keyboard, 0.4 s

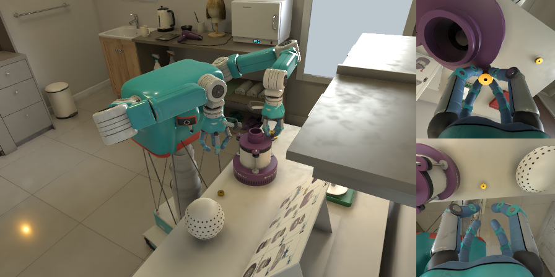R -11 559 797, 0 100 0, -99 0 -15, 31, tips 0 -23 123, 22 0 124, 0 22 123, -22 0 123. L 208 610 955, 0 100 -1, -63 1 78, 19, tips 0 16 122, 16 0 123, 0 -16 123, -16 0 123. Base. Camera 783, -3 55 84, 100 6 0

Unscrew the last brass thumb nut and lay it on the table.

L> q49 x15
